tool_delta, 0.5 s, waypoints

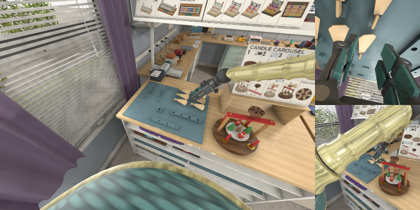R 273 540 613, -50 84 20, -37 0 -93, 40. Camera 661, 0 72 69, 100 0 0

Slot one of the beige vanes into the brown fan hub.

R497500518502499502500
